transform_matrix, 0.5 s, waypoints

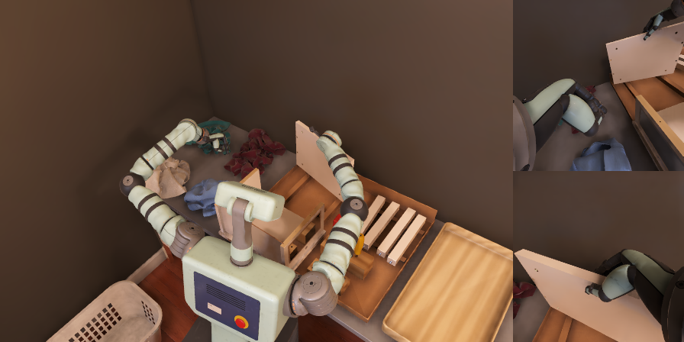R 777 11 278, 26 60 -76, 90 -44 -3, 11, tips 14 25 104, 18 48 105, 4 49 105. L 548 344 298, -4 -47 -88, -100 7 1, 0, tips 18 -37 67, 14 -40 104, 5 -37 62. Base. Camera -439 -452 1373, 60 40 -69, 48 -87 -9
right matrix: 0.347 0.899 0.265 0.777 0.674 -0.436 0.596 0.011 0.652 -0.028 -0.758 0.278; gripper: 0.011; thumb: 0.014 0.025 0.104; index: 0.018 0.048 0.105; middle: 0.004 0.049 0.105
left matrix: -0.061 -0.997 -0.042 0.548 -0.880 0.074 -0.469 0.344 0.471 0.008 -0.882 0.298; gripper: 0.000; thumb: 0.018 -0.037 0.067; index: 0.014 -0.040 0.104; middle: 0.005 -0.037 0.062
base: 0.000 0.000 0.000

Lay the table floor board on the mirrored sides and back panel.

right matrix: 0.206 0.970 0.129 0.716 0.731 -0.241 0.639 0.030 0.651 -0.038 -0.758 0.284; gripper: 0.000; thumb: 0.024 0.074 0.068; index: 0.015 0.014 0.082; middle: 0.004 0.030 0.093
left matrix: -0.062 -0.997 -0.041 0.547 -0.881 0.074 -0.468 0.344 0.470 0.007 -0.883 0.299; middle: 0.004 -0.036 0.062
